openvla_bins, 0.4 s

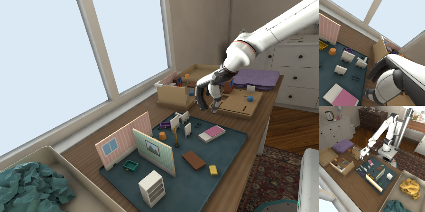R 222 9 745, 16 87 47, -53 -33 78, 30, tips 21 41 177, 34 92 178, 9 92 178, -14 57 94, -31 56 85. Base. Camera 486, -14 -87 -47

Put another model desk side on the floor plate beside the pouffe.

68 148 101 125 94 110 56 128 128 128 128 128 128 128 128 128 128 128 128 128 128 128 128 128 128
